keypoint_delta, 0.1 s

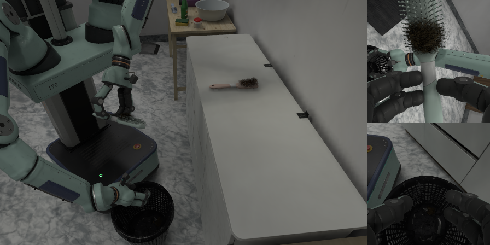R -200 949 570, 35 76 55, 83 1 -55, 50, tips 0 -37 177, 15 36 178, -15 35 178. L -245 556 601, -18 70 -69, -50 -67 -55, 16, tips 0 22 159, 15 -17 159, -15 -17 159. Camera 1394, 0 69 73, 100 0 0

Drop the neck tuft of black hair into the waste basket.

R494465483504490509492501508t500500500i500500500m500500500 L500500500507509509492489492t500486492i500510495m500513493
